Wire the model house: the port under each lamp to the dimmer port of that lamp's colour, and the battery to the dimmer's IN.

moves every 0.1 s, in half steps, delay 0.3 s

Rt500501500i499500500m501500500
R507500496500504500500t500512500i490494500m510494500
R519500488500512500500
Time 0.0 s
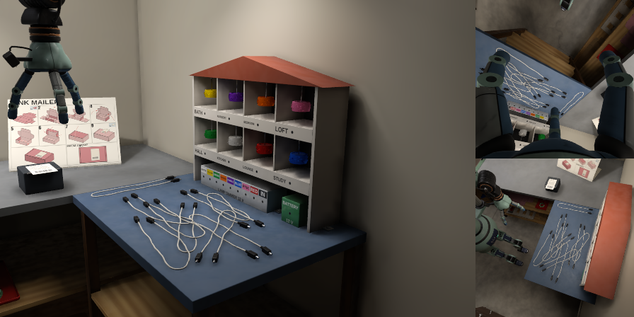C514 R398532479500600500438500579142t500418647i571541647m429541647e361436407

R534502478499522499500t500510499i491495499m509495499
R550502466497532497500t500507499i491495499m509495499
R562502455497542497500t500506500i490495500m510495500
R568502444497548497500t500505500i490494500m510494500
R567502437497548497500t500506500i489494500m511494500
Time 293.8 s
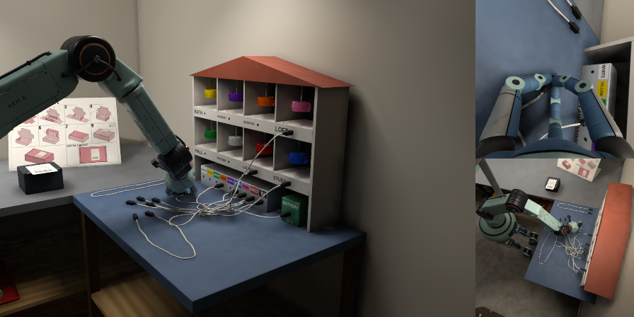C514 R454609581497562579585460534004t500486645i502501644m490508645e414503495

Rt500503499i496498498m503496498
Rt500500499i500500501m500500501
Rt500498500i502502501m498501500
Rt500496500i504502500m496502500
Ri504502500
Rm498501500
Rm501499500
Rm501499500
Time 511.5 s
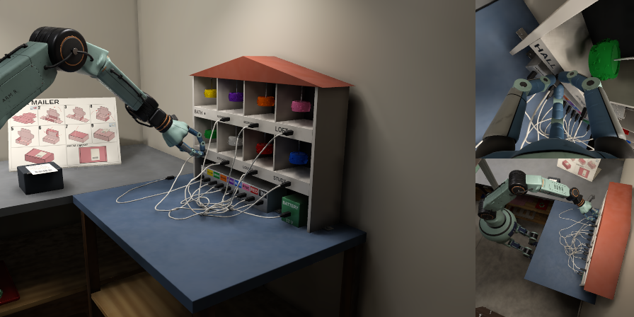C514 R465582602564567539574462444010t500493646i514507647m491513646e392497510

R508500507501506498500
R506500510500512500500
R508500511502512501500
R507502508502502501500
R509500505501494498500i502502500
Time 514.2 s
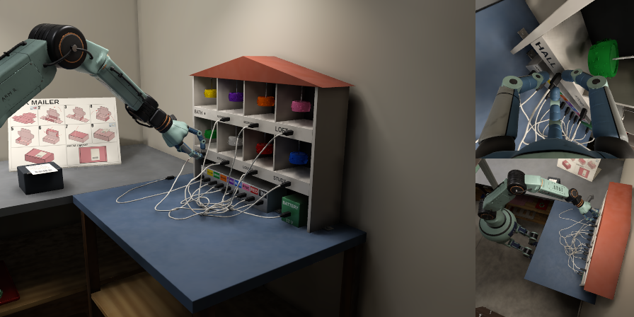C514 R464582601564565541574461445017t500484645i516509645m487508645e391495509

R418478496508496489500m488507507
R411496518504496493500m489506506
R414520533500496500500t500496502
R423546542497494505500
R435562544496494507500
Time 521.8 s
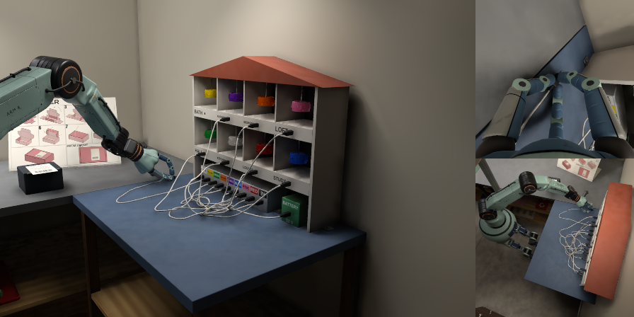C514 R436610621561564546578462450009t500493645i513508646m492514646e381515526

hold
hold
hold
R500486500501500498500
R500468500505500496500
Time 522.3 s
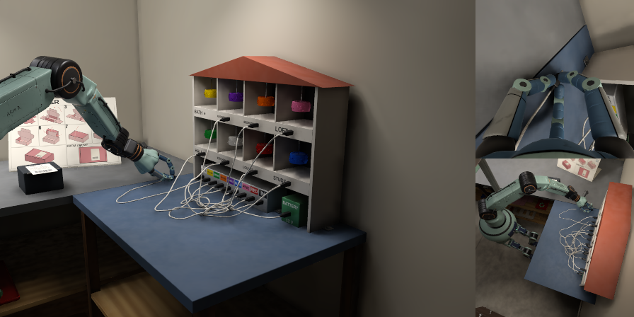C514 R436610621561564546578461450009t500493645i513508647m492514645e381515526

R498450495507500492500
R498438487507502490500
R497422480507504490500
R496410473508504489500
R497406467507504488500
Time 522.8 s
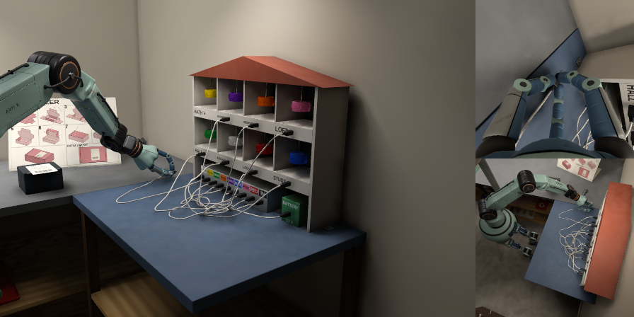C514 R436602620564560548576460449009t500493645i513508647m492514646e380508523

R500406466506504489500
R509408466504504493500
R520408463503504495500
R534414462499504502500
R546418461495506509500
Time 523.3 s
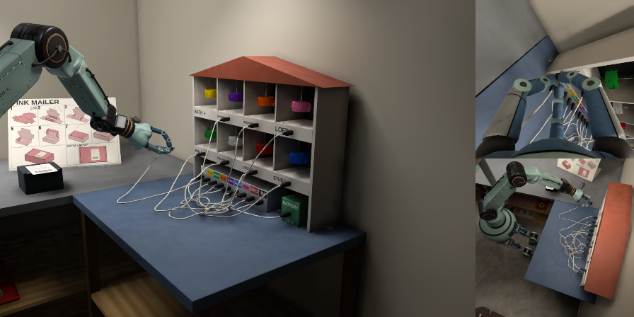C514 R436577613571550550570457444009t500493645i513508647m492514646e377491512

R557424462492506511500
R562430465492504511500
R566434470492502511500
R565442476492502511500
R557466492492502511500
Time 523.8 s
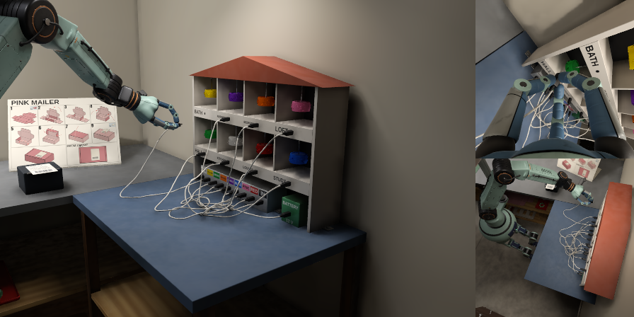C514 R447555602570555545570458442009t500493645i513508647m492514646e380479499

R544488508493500512500
R524502511
hold
hold
hold
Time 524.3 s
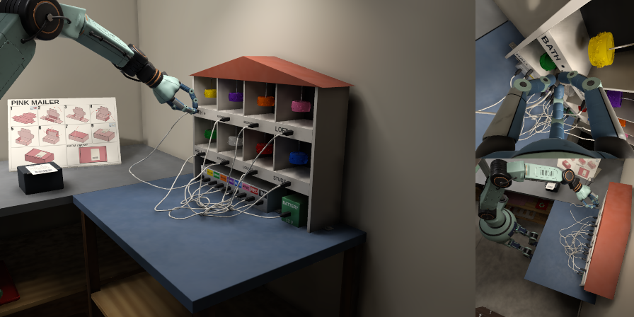C514 R462546599564565540574462444009t500493645i513508647m492514646e385481499

hold
R500500500
hold
hold
hold
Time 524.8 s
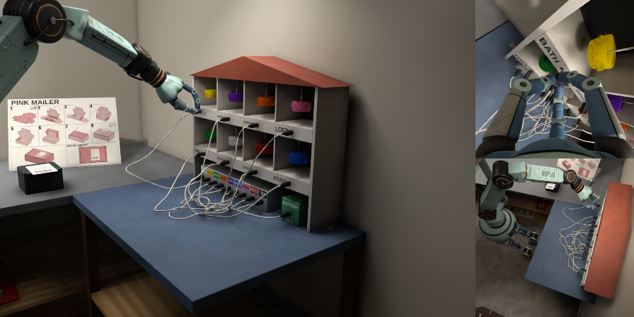C514 R462546600564565540574462444009t500493645i513508647m492514646e385481499

hold
hold
hold
R501506503500504500500
R502510505500508500500
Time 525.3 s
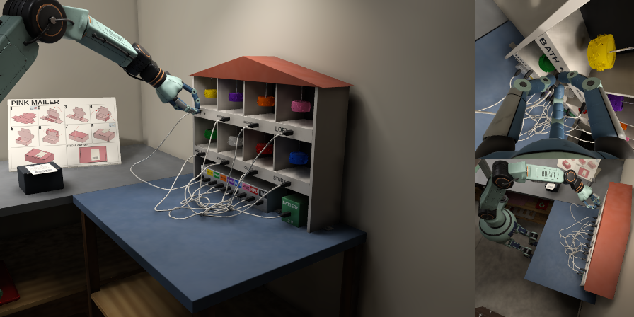C514 R462546600564565540574462444009t500493645i513508647m492514646e385481499

R506508506
R506502506498502499500
R507502504
R507502504
R507500504
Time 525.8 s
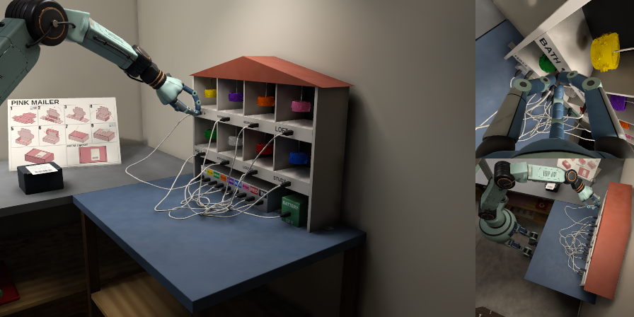C514 R463547601566565538572462441009t500493645i513508647m492514646e385483501

R505500503
R508502502502494501500
R509502500502490501500
R508500502500498500500
R505500507500508500500
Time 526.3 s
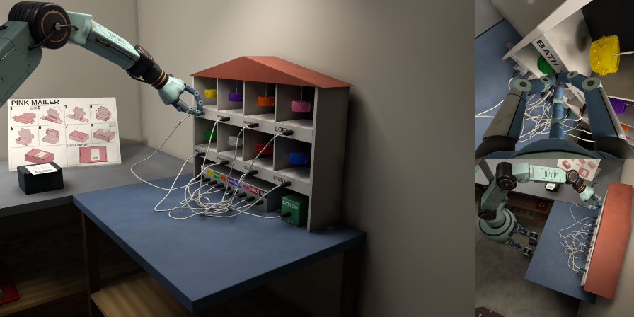C514 R464547601565566538572462442009t500493645i513508647m492513646e386484501

R502502513500516500500
R503502511500518500500
R506502506500504500500
R509502500501488498500
R514502496501480498500
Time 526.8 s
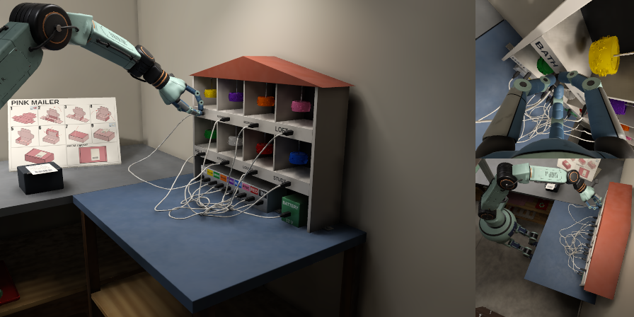C514 R464547602567566535569462439009t500493646i513508647m491513646e386487504

R514500499500482500500
R512502504500496500500
R509504509500510500500
R506504510500510500500
hold
